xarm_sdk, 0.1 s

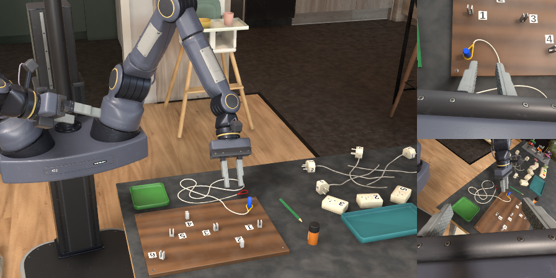R 465 -19 321, -22 87 -45, 81 42 41, 110. L 511 366 72, 58 -12 -81, -21 -98 0, 28. Camera 1646 -183 849, -82 34 -45, 38 92 1
right.set_servo_cartesian([464.8, -18.6, 320.8, 137.2, -52.5, 153.5])
right.set_gripper_position(850)
left.set_servo_cartesian([510.8, 366.4, 71.7, -179.9, -36.1, -12.2])
left.set_gripper_position(218)

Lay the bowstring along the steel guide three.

right.set_servo_cartesian([464.7, -18.6, 320.9, 137.1, -52.5, 153.5])
left.set_servo_cartesian([489.1, 348.1, 72.1, -179.6, -35.3, -2.9])
left.set_gripper_position(172)
